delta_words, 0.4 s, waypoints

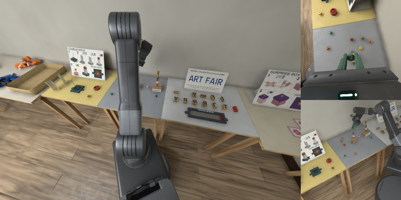R -136 505 756, -48 87 15, 29 0 96, 22. Base. Camera 733, 0 77 63, 100 0 0

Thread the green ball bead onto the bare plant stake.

R right 5 up 2 away 5 tipaway 0 close 22 B500500500
